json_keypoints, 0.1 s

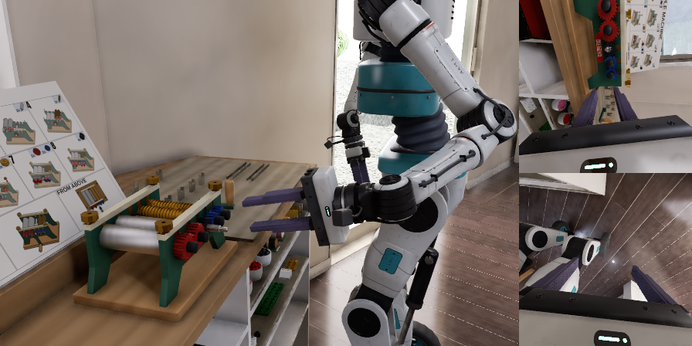R 163 -278 616, -30 14 -94, 4 -99 -16, 128. L 227 513 838, 97 -2 -25, 25 8 97, 40. Base. Camera -109 1269 1175, 38 -88 -30, -92 -39 -2
{"right": {"points": [199.0, -295.1, 728.8, 159.8, -204.8, 627.9, 166.2, -350.6, 603.4]}, "left": {"points": [110.9, 515.5, 868.0, 234.6, 515.7, 867.1, 219.7, 511.2, 809.4]}, "base": [0.0, 0.0, 0.000]}

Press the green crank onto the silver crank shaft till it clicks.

{"right": {"points": [198.9, -295.2, 729.0, 159.8, -204.9, 628.0, 166.1, -350.8, 603.6]}, "left": {"points": [128.6, 500.7, 880.8, 250.5, 491.8, 862.1, 227.1, 485.6, 807.5]}}
